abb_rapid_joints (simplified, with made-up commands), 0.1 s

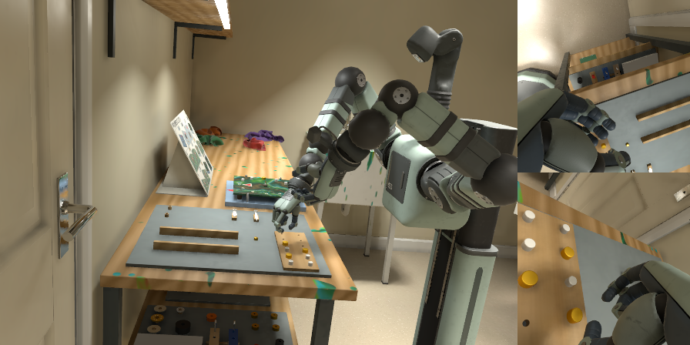R joints 143 -11 34 114 5 7 -15, 444 69 55, 1 0 -100, 73 69 0, 15, tips 13 20 90, 14 58 92, 6 36 62, -8 34 55. L joints 145 72 68 93 84 -38 66, 473 335 267, 56 -79 -24, 14 -19 97, 25, tips 12 -21 105, 18 -58 106, 4 -58 106, -10 -58 102. Torso joints 622. Base. Camera 622 1201 500, -8 -97 -24, -99 5 9
T_ROB_R: MoveAbsJ [142.7,-10.5,34.4,113.8,4.7,7.5,-14.9], v10, fine, tool0;
T_ROB_R: g_MoveTo 14.9;
T_ROB_R: Set_thumb [13.4,19.8,90.1];
T_ROB_R: Set_index [14.4,58.3,91.8];
T_ROB_R: Set_middle [5.7,36.4,61.8];
T_ROB_R: Set_ring [-8.2,33.5,55.4];
T_ROB_L: MoveAbsJ [145.5,72.1,67.7,92.7,84.5,-38.2,65.8], v10, fine, tool0;
T_ROB_L: g_MoveTo 24.9;
T_ROB_L: Set_thumb [12.1,-20.5,104.6];
T_ROB_L: Set_index [17.9,-58.0,105.5];
T_ROB_L: Set_middle [3.8,-58.0,105.7];
T_ROB_L: Set_ring [-10.2,-58.4,102.4];
Set_torso [621.8];
Set_base [0.0,0.0,0.0];

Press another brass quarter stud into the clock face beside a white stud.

T_ROB_R: MoveAbsJ [138.8,-11.3,34.6,112.9,6.1,10.4,-15.8], v200, fine, tool0;
T_ROB_R: Set_thumb [13.5,19.3,90.1];
T_ROB_R: Set_index [14.4,58.4,91.8];
T_ROB_R: Set_middle [5.7,36.7,61.3];
T_ROB_R: Set_ring [-8.2,33.5,55.5];
T_ROB_L: MoveAbsJ [145.5,72.2,67.7,92.8,84.4,-38.2,65.8], v10, fine, tool0;
T_ROB_L: Set_thumb [12.2,-20.3,104.6];
T_ROB_L: Set_index [18.4,-57.6,105.5];
T_ROB_L: Set_middle [3.8,-58.0,105.6];
